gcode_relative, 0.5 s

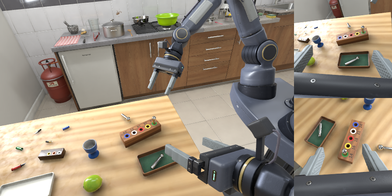R 553 -47 192, 49 54 -69, 73 -68 -1, 70. L 522 255 221, 48 -80 -36, -86 -35 -36, 110. Camera 621 494 542, -3 -81 -58, -99 9 -7

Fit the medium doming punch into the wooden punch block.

M2
